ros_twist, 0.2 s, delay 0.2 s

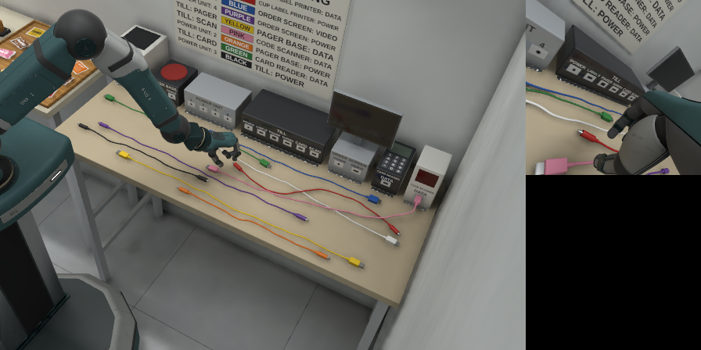R 415 476 914, 13 14 -98, 59 79 19, 15, tips 15 25 124, 15 68 126, 7 43 74. Base. Camera 946 -459 2039, -27 62 -74, 88 47 6

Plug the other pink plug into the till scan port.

twist: {linear: {x: -0.048, y: -0.010, z: -0.027}, angular: {x: -0.53, y: -0.55, z: 0.87}}
gripper: {position: 0.015}
thumb: {thumb_x: 0.000, thumb_y: 0.000, thumb_z: 0.000}
index: {index_x: 0.000, index_y: 0.000, index_z: 0.000}
middle: {middle_x: 0.000, middle_y: 0.000, middle_z: 0.000}
cmd_vel: {linear: {x: 0.000, y: 0.000}, angular: {z: 0.00}}
